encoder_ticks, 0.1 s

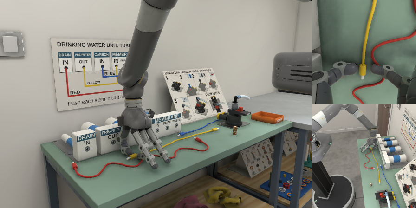R joints -64 69 -31 87 -115 -50 -6, 484 402 5, -7 2 -100, -90 -44 6, 27, tips 0 -26 158, 30 124 158, 0 24 160, -30 123 158. Torso joints 877. Camera -271 606 356, 92 -34 -21, -35 -94 -1
1326,2832,1696,3032,745,1477,1978,27,0,-26,158,30,124,158,0,24,160,-30,123,158,877

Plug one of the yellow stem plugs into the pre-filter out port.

1326,2833,1696,3032,745,1478,1977,26,0,-25,158,30,125,157,0,22,160,-30,125,157,877
